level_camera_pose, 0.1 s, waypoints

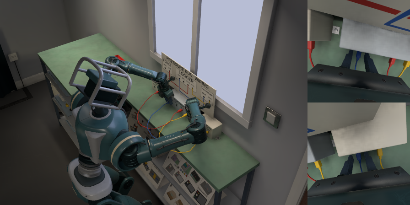R 214 1326 1378, 22 97 15, 57 0 -82, 34. L 51 1326 1618, 22 97 14, 56 -1 -83, 34. Base. Camera 1371, -2 64 77, 100 3 0
R553831594522597515557500418034 L513832654522597514556499417034 B500500500

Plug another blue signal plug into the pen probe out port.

R549824591521597514557499418055 L508824651522597514556499417055 B501500500
